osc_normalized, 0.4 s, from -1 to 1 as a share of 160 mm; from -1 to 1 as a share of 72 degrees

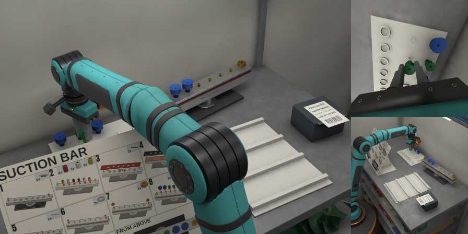R 843 -36 64, 0 0 -100, 98 20 0, 26. Base. Camera -123 393 849, 63 -51 -59, -65 -76 -4

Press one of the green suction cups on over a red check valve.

[-0.113, -0.501, 0.256, 0.000, 0.000, 0.000, 1.00, 0.000, 0.000, 0.000]
